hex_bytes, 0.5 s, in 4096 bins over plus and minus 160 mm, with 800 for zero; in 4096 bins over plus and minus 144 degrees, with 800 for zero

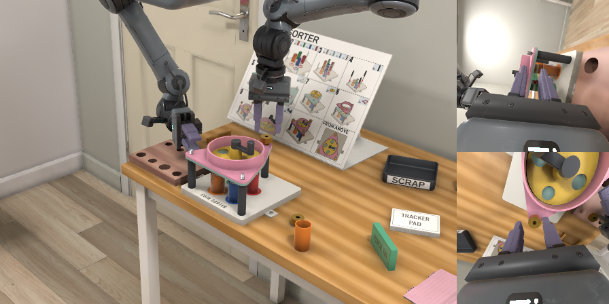R 106 628 1417, 0 100 0, -99 0 15, 40. L -71 685 1424, 35 3 -94, -1 100 3, 26. Base. Camera 770, 1 44 90, 100 -2 0

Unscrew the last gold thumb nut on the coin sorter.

7C681D81680080484E93A7F78008148137F9805B9C800800800
